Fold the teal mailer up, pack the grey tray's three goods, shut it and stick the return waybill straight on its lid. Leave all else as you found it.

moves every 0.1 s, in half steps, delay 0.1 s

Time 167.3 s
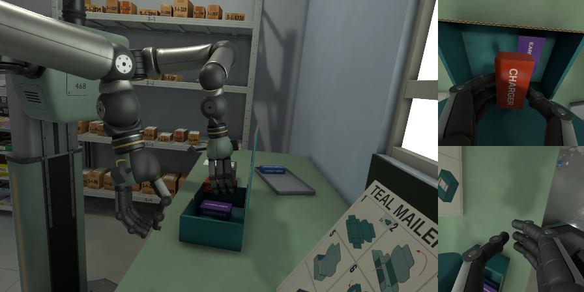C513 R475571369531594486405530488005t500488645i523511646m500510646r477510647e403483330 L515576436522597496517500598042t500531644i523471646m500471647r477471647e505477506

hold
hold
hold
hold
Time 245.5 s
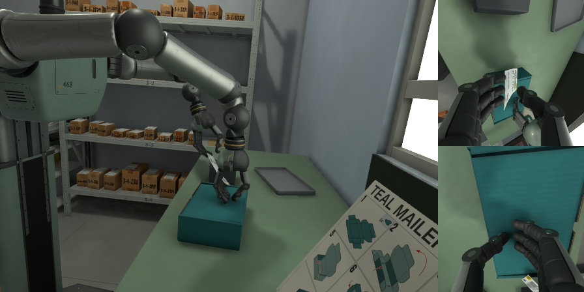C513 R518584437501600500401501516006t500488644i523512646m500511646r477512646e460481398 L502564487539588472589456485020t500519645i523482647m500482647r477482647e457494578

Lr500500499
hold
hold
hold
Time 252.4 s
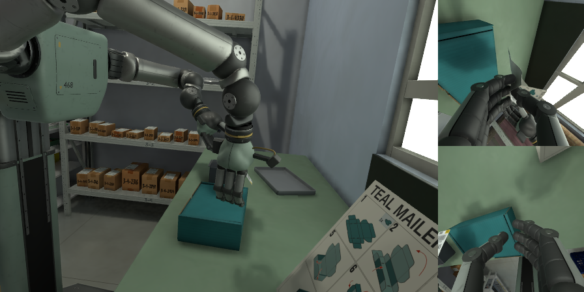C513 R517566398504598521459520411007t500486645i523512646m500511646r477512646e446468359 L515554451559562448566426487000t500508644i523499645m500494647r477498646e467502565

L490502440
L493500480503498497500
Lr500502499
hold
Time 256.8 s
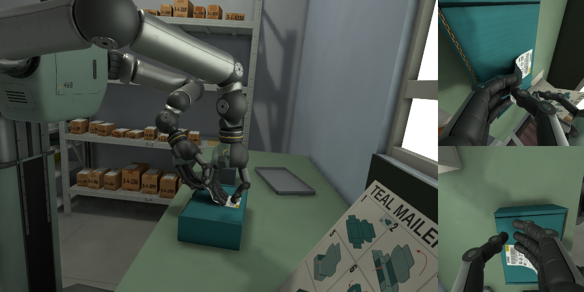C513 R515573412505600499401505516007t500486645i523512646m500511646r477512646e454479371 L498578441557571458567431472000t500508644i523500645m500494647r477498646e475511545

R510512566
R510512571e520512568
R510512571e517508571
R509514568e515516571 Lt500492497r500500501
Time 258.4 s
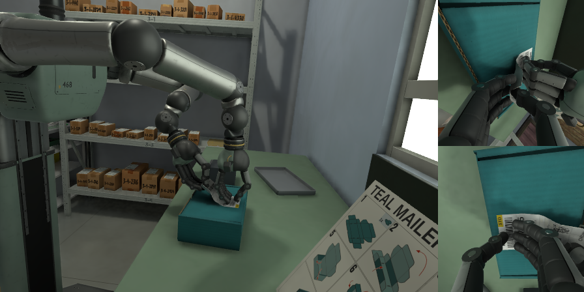C513 R520583436506600499401506516006t500487645i523511646m500511646r477511646e460487394 L497578441557571458567431472000t500508645i523500645m500494647r477497647e475511545

Rm500502501 Lr500499500
Lt500501500i500498500m500499500r500498500
Ri500501501 Lt500502500i500498500m500498500
Rr500501501 Lt500505500i500494501m500494500r500495500
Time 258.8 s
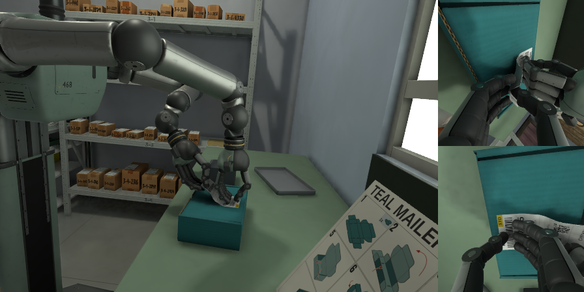C513 R520583436505600499401506516006t500487645i523511646m500511646r477511646e460487394 L497578441557571458567431472000t500509645i523498645m500493648r477495647e475511545

Lt500509500i500489501m500490499r500490499
Rm500503502r500501502 Lt500511500i500486501m500486498r500487499
Li500488501m500487498r500488499
L495498502500500500500t500505500m500490498r500491499
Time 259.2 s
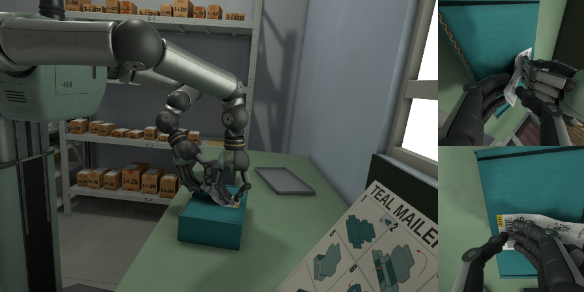C513 R520583436505600499401505516006t500487645i523511646m500511646r477511646e460487394 L498578440557571458567431473017t500518645i523487646m500483647r477485647e475511545

Lt500502500m500493498r500497500
Li500498500m500495499r500500501
Rm500504502 Lm500497499
Rr500502502 Lm500498500r500502500
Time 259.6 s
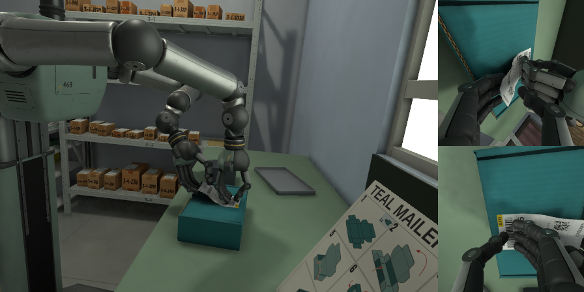C513 R519583436505600499401505516006t500487645i523511646m500511646r477511647e460486394 L498578440557571458566430473026t500521645i523481647m500477646r477479647e475511545

Ri500501502 Lm500499500
Lm500501500
L498500499501500507500
Ri500502501r500503501 L503502499503500520500m500502500
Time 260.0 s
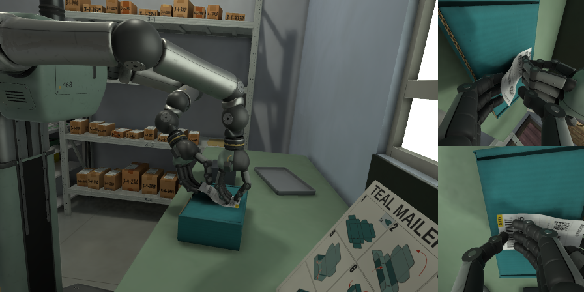C513 R519583436505600499401505516006t500487645i523511647m500510647r477510647e460487394 L497578441557571458567431472026t500521645i523481647m500477646r477481647e475511545

R499518497m500505501 L507502499505500530500m500503501
L506504500506500533500
Rr500504502 L504504500506500533500
Rm500505502 L503504499507500531500
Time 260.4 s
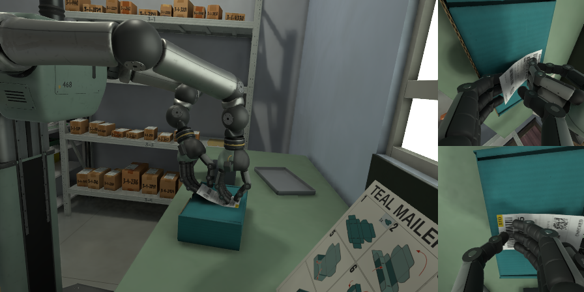C513 R520583436505600499401505516006t500487645i523511647m500511646r477511646e460487394 L498579441540583461580447471023t500521645i523481646m500480647r477481647e477508543

L503502499506500524500m500501500e507484481
Ri500502501 L501500498502500512500
hold
L500500500
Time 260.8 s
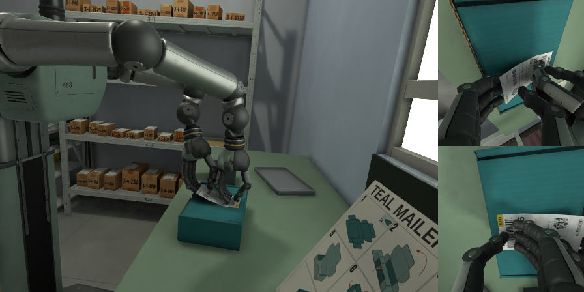C513 R520583436505600499401505516007t500487645i523512646m500512646r477511646e460487394 L498580441528589463587460470022t500521645i523481646m500481647r477481647e478506540

hold
hold
Rt500499500r500504502
L501502498
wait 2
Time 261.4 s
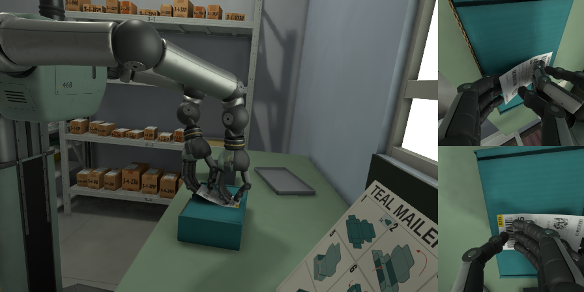C513 R520583436505600499401505516007t500487645i523512646m500512646r477511646e460487394 L498580441528589463586460470022t500521645i523481646m500481647r477481647e478506540

hold
L498500499
Rt500499501i500502502 L494500500
L491500501
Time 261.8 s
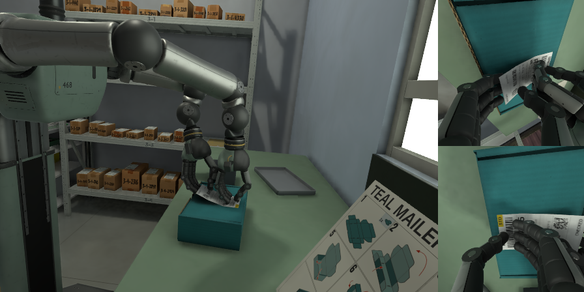C513 R520583436505600499401505516007t500487645i523512646m500512646r477511646e460487394 L498580441528589463586460470022t500521645i523481646m500481647r477481647e478506540

L488500502
L488500502
Rm500504502r500505502 L489500500
L494500500
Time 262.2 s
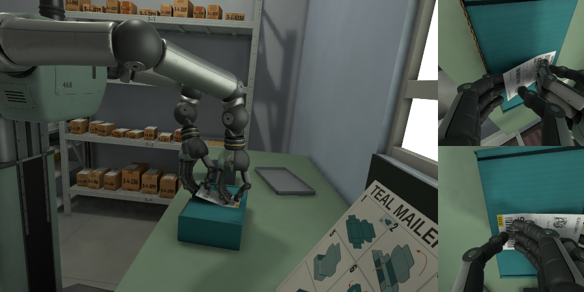C513 R520583436505600499401505516007t500487645i523512647m500512647r477511647e460487394 L496580441528589463586460470022t500521645i523481646m500481647r477481647e478506540

hold
L498500499
Ri500502501
hold
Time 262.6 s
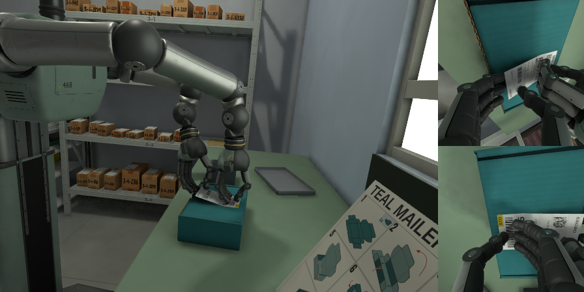C513 R520583436505600499401505516007t500487645i523512647m500512647r477511647e460487395 L495580441528589463586460470022t500521645i523481646m500481647r477481647e478506540

Rt500498500 L493494501
L480482503
L475466509
L482448519502498501500
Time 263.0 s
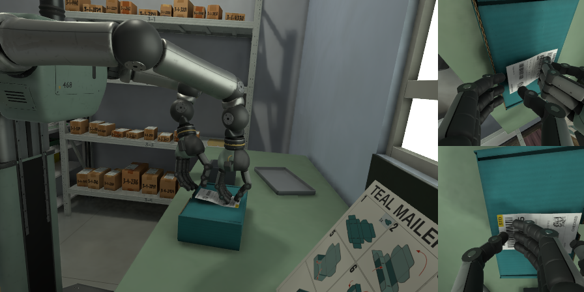C513 R520583436505600499401505516008t500486645i523512647m500512647r477511647e460487394 L492577442528589463586460469022t500521645i523481646m500481647r477481647e478505541

L497448540502496501500
L516466569504492501500
Rt500501500m500503502 L525482588504488501500
L529486594504488501500
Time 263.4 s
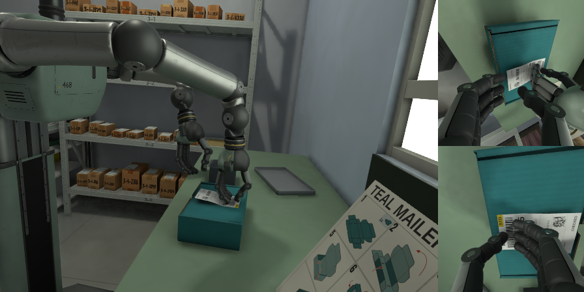C513 R520583436505600499401505516008t500486645i523512647m500512647r477511647e460487395 L493568454529589466588461473022t500521645i523481646m500481647r477481647e476499548

L529488594504488501500e462484580
L529488595504488501500e456484577
L528488593504488501500e455486570
L528486591504488501500
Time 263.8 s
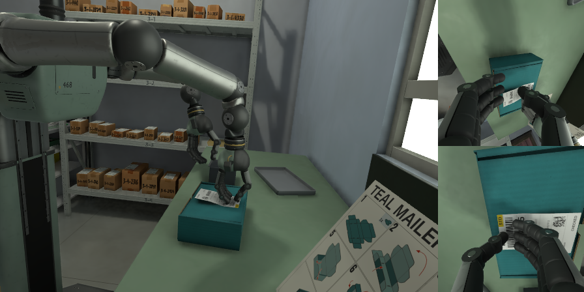C513 R520583436505600499401505516008t500486645i523512647m500512647r477511646e460487394 L499566475531590471591462480022t500521645i523481646m500481647r477481647e467496566

L522490569502492501500
L511496532
hold
L500498496503498499500
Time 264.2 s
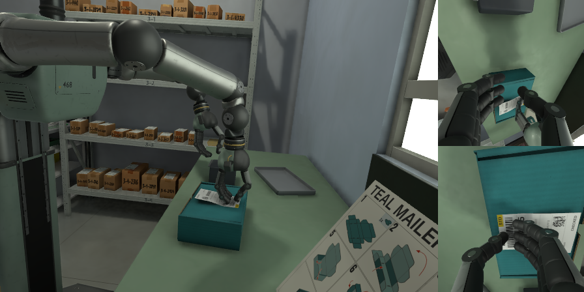C513 R520583436505600499401505516008t500486645i523512647m500512647r477511646e460487394 L503564487532591473592463484022t500521645i523481646m500481647r477481647e459495576

hold
Rt500501500 L499500497500500500500
R496506499
R496486499
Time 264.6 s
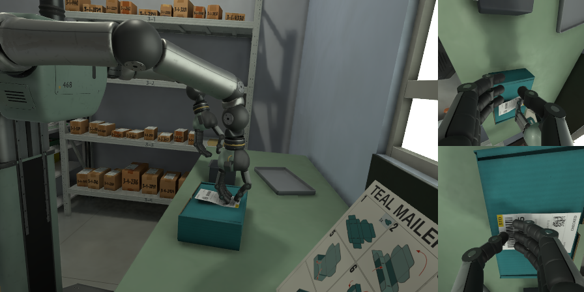C513 R520583436505600499401505516007t500487645i523512647m500512647r477511647e460487394 L503564487533591473592463485022t500521645i523481646m500481647r477481647e460494576

R485474500i500501501r500505502
R466472504i500499500m500499500r500499500
R457484504i500499499m500498499r500497499
R464502505t500499500i500499499m500498498r500496498
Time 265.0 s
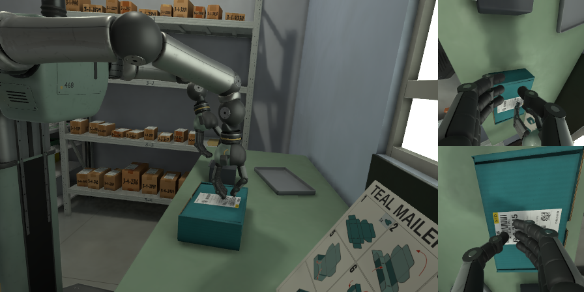C513 R516579437505600499401505516009t500487645i523513648m500514648r477515648e460484391 L503564487532591473592463485022t500521645i523481646m500481647r477481647e459494576

R477516504
R491522501m500499499
R496524499
R496524499
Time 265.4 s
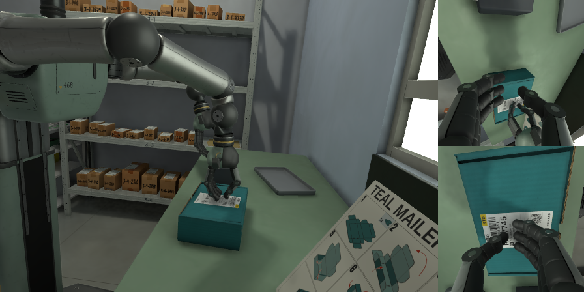C513 R512583438505600499401505516007t500487645i523512647m500512646r477512647e460485388 L503564487532591473592463485022t500521645i523481646m500481647r477481647e459494576

R497518497
R497518497
Rt500501500
hold
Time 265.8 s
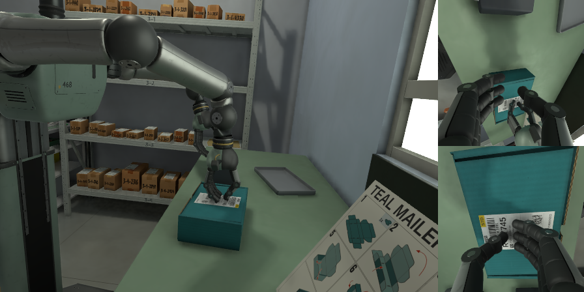C513 R512583438506600499402506516007t500486645i523511646m500511646r477511646e460486388 L503564487533591473591463485022t500521645i523481646m500481647r477481647e459494576

Rt500502499
R497506497t500505498i500498500m500498500r500498500
R497486497t500508497i500496499m500497499r500497499
R485472500t500507497m500497499r500497499e497472497
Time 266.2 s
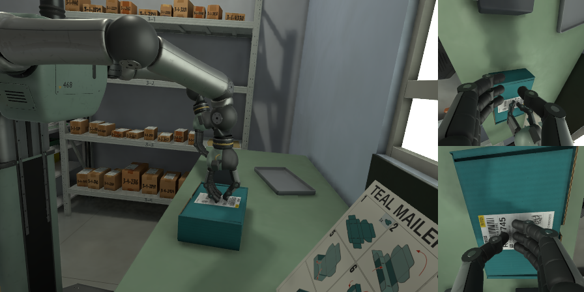C513 R512583438505600499401505516004t500489644i523510646m500510646r477510646e460486388 L503564487532591473592463485022t500521645i523481646m500481647r477481647e459495576

R457470506t500497502i500502501m500502501r500502501e493460484
R441486509e493476475
R448502507e496494483
R469516503
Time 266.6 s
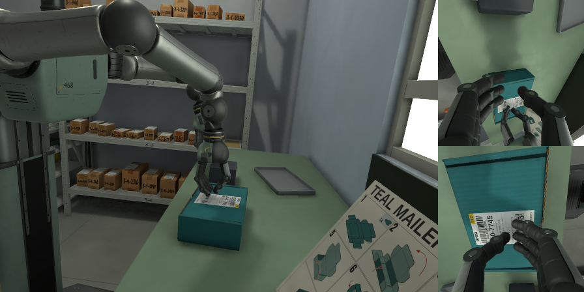C513 R503579439506600499401506516004t500489644i523511647m500511646r477511646e459480385 L503564487533591473592463485022t500521645i523481646m500481647r477481647e459494576

R487522499
R496524499t500499500
R498524499
R496518499
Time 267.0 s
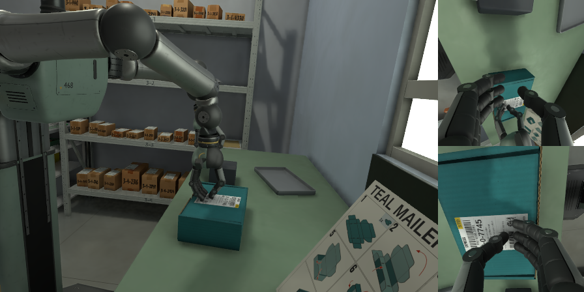C513 R501584439505600499401505516006t500487645i523511647m500511646r477511646e459482384 L503564487532591473592463485022t500521645i523481646m500481647r477481647e459495576

R498518499
hold
R498518499 L503500499
hold
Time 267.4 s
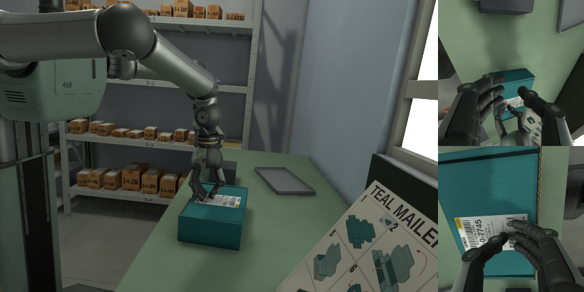C513 R501584439506600499402506516006t500487645i523511646m500511646r477511646e459482384 L503564487533591473592463485022t500521645i523481646m500481647r477481647e459495576

R499500497t500495500i500506501m500506501r500506501 Lt500504500i500496500m500496500r500497500
R497470497t500491500i500511501m500511501r500511501 Lt500507500i500493500m500493500r500493500
R496444477501500498500t500488500i500515500m500515500r500516500 Lt500510500i500490500m500490500r500490500
R490440444500500496500t500488500i500512500m500512500r500512500 Lt500511500i500489500m500489500r500489500
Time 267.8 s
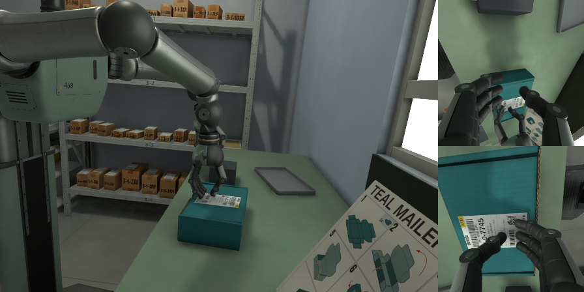C513 R501580439505600499401505516018t500482645i523518647m500518647r477518647e458481383 L504564487532591473592463485031t500525645i523476647m500476647r477477647e459495576

R485450414499500493500t500489500i500510500m500510500r500510500 Lt500512500i500488500m500489500r500488500
R485460403499500491500t500489500i500509500m500509500r500509500 Lt500510500i500491500m500491500r500490500
R487466402499500493500t500488500i500510500m500510500r500510500 Li500494500
R488468405499500493500t500488500i500511500m500511500r500511500e455476424 Lr500497500
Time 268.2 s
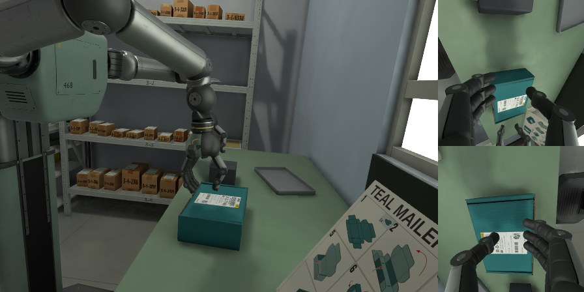C513 R499570420511599498402511516044t500469645i523531647m500531647r477531647e452474367 L503564487533591473591463485055t500537645i523464647m500464647r477464647e459495576

R488468405499500493500t500488500i500511500m500511500r500511500e450476426 Lm500498500
R487466404499500493500
R485466402499500491500r500504500
R485466402499500491500
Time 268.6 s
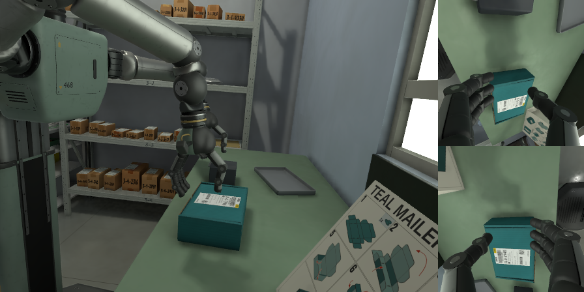C513 R497562399517599498403517516067t500457645i523542647m500542647r477542647e441469350 L503564487532591473592463485059t500539645i523462647m500462647r477462647e459494576

R487474424498500495500
R494488465
hold
hold
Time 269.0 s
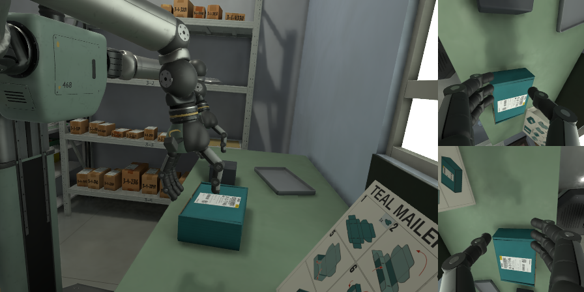C513 R495558386520598497403521516069t500456645i523543647m500543647r477543647e430468339 L503564487532591473592463485059t500539645i523462647m500462647r477462647e459494576

hold
hold
hold
L494496498
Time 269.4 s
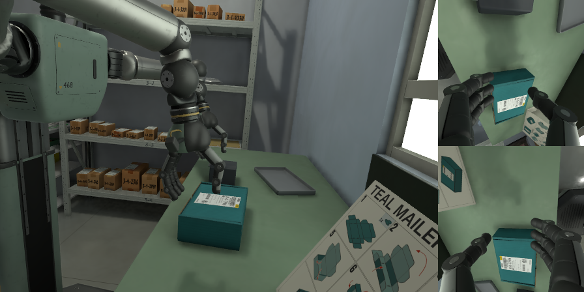C513 R495558387520598497403520516069t500456645i523543647m500543647r477543647e430468339 L503564487532591473592463485059t500539645i523462647m500462647r477462647e459494576

hold
hold
hold
hold
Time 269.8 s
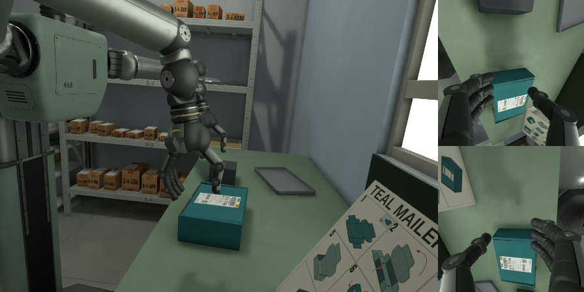C513 R495558387520598497403520516069t500456645i523543647m500543647r477543647e430468340 L503564487532591473592463485059t500539645i523462647m500462647r477462647e459494576

hold
hold
hold
hold
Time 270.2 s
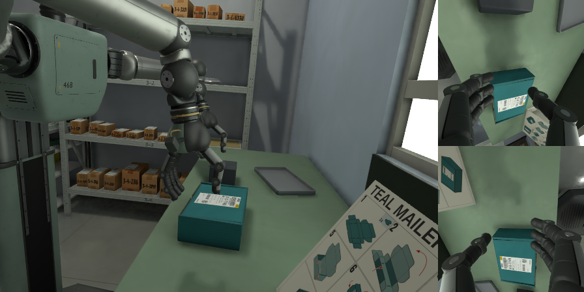C513 R495558387520598497403520516069t500456645i523543647m500543647r477543647e430468340 L503564487532591473592463485059t500539645i523462647m500462647r477462647e459494576

hold
hold
hold
hold
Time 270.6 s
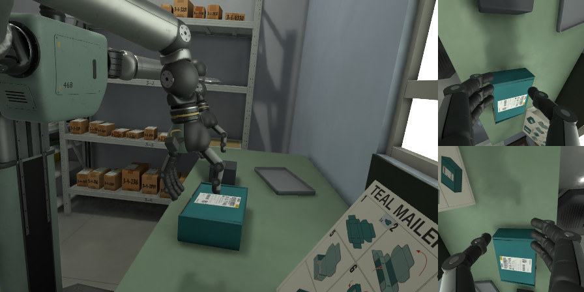C513 R495558387520598497403520516069t500456645i523543647m500543647r477543647e430468340 L503564487532591473592463485059t500539645i523462647m500462647r477462647e459494576

done
